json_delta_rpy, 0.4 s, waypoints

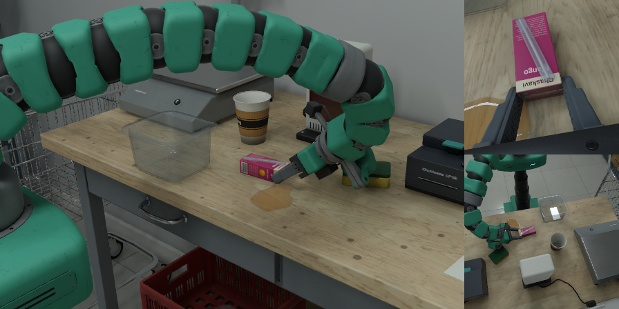R 627 -122 19, -7 78 -62, 100 9 -1, 44. Camera -244 -802 561, 66 63 -41, 68 -74 -4

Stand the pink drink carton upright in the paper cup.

{"arm": {"position": {"x": 0.8, "y": 1.5, "z": 12.7}, "rotation": {"roll": -1.8, "pitch": 0.0, "yaw": 0.5}, "grip": 0.37}}
